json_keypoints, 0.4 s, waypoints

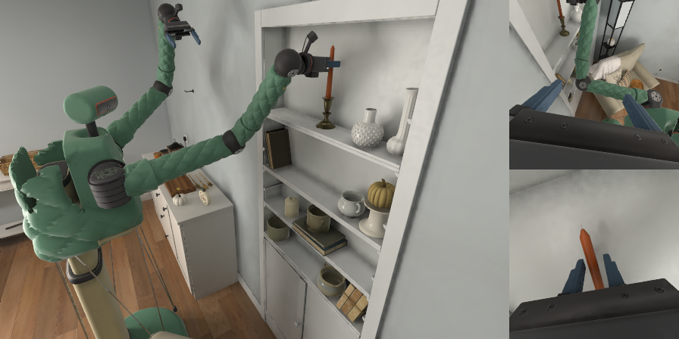R 883 -519 752, 100 6 -7, 6 -100 0, 33. L 528 48 825, 13 -79 -61, -99 -10 -7, 110. Camera 120 -1299 852, 43 79 -44, 87 -49 -2
{"right": {"points": [763.3, -527.3, 760.3, 881.0, -492.9, 751.6, 884.5, -546.0, 751.5]}, "left": {"points": [513.1, 141.9, 898.2, 463.9, 40.9, 820.7, 592.8, 54.4, 830.3]}}

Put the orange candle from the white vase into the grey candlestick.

{"right": {"points": [763.7, -527.3, 760.2, 880.8, -484.6, 751.6, 885.4, -554.7, 751.6]}, "left": {"points": [513.1, 141.4, 898.3, 463.9, 40.4, 820.8, 592.9, 53.9, 830.3]}}
